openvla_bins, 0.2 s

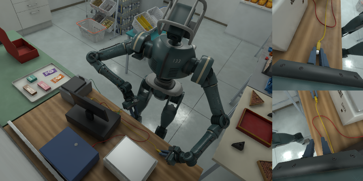R -7 163 1163, 28 87 40, -70 47 -54, 24. L 165 402 1103, -63 11 77, 61 -55 57, 11. Base. Camera 1080, 10 -67 -74

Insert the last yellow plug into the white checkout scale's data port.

128 128 128 128 128 128 55 128 126 125 128 128 128 0 128 128 128
